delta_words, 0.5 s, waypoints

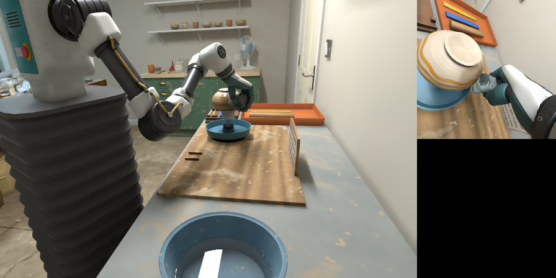R 107 256 966, 5 99 -12, 85 2 52, 0, tips 15 47 121, 22 59 125, 4 55 124, -13 51 122, -28 54 109. Base. Camera 412, -2 36 93, 100 5 0

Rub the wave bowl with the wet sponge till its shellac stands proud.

R left 2 down 40 away 6 tipaway 8 tipleft 5t504518491i498484494m501493497 B500500500
